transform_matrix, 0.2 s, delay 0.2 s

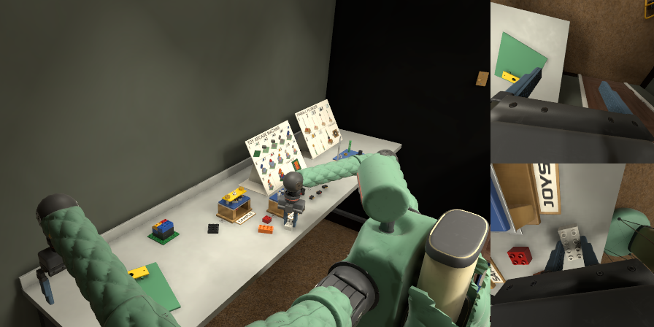R 549 -268 20, 0 0 -100, -96 -27 0, 30. L 563 696 317, 0 0 -100, 0 100 0, 110. Base. Camera -234 1013 1009, 57 -70 -43, -77 -64 2
right matrix: 0.272 -0.962 -0.001 0.549 -0.962 -0.272 0.002 -0.268 -0.002 0.001 -1.000 0.020; gripper: 0.030
left matrix: -1.000 -0.001 -0.002 0.563 -0.001 1.000 0.000 0.696 0.002 0.000 -1.000 0.317; gripper: 0.110
base: 0.000 0.000 0.000

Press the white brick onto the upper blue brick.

right matrix: 0.272 -0.962 0.002 0.550 -0.962 -0.272 0.003 -0.268 -0.002 -0.003 -1.000 0.102; gripper: 0.018
left matrix: -1.000 -0.001 -0.002 0.563 -0.001 1.000 -0.001 0.696 0.002 -0.001 -1.000 0.317
